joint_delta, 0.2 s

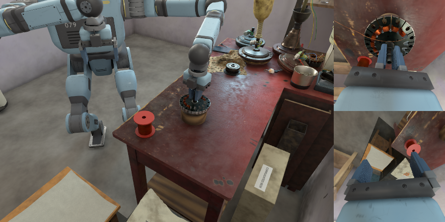R joints 98 1 -80 76 -84 102 -104, 582 102 284, 0 0 -100, 0 100 0, 94. L joints 102 57 -110 89 97 -80 -17, 645 441 116, 0 0 -100, 74 67 0, 16. Torso joints 156. Camera 1323 196 624, -76 14 -64, 19 98 0

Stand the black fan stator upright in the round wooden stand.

R500501500502500500501500 L497501501503498501502484
